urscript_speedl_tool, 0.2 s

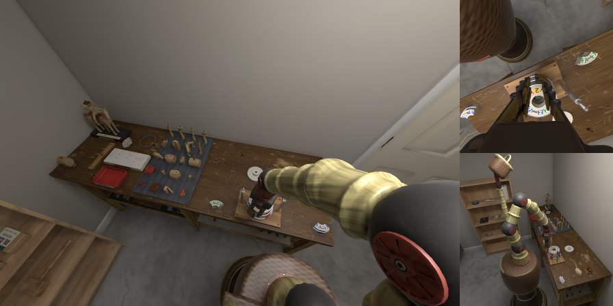R 126 763 261, -4 100 1, -81 -3 58, 26. Base. Head 16 52. Camera 1766, 0 79 61, 100 0 0

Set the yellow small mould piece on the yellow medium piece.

speedl(in_tool([-0.146, -0.087, -0.183, 0.03, -0.02, 0.45]), a=5)
rq_move(153)
set_base([0.000, 0.000, 0.00])
set_head([0.00, 0.00])
